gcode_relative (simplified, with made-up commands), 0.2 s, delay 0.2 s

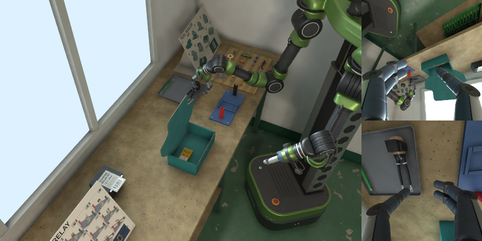R 560 -334 905, 12 -5 -99, -75 65 -12, 48, tips 0 -33 146, 12 32 146, -12 32 146. L 423 330 1085, 21 -48 -85, 96 26 9, 59, tips 0 38 146, 12 -37 146, -12 -38 147. Base. Camera 972 1053 2243, -14 -65 -75, -98 21 0

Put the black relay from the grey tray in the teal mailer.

T1 G91 G1 X-2.2 Y-39.8 Z-1.5 A1.1 B2.6 C0.3 S48.0
T2 G91 G1 X0.0 Y-0.3 Z0.1 A0.0 B0.0 C0.0 S59.2
